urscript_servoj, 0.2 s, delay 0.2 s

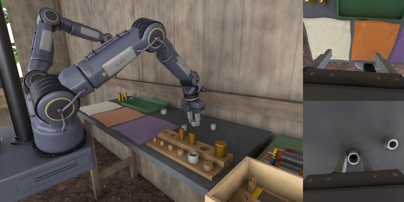R joints 2 58 -2 68 -25 46 12, 640 -226 17, 17 0 -99, 0 -100 0, 33. L joints 4 20 -3 85 -20 73 -1, 478 322 233, 0 0 -100, 0 -100 0, 110. Torso joints 501. Base. Camera -17 -752 359, 58 77 -26, 79 -62 -6
servoj([0.0314, 1.0157, -0.0369, 1.1809, -0.4353, 0.7956, 0.2085]) # right
rq_move(180) # right
servoj([0.0614, 0.3532, -0.0532, 1.4877, -0.3450, 1.2774, -0.0141]) # left
rq_move(0) # left
set_torso([0.501])
set_base([0.000, 0.000, 0.0000])

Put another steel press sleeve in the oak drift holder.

servoj([0.0316, 1.0141, -0.0371, 1.1837, -0.4355, 0.7915, 0.2089]) # right
rq_move(197) # right
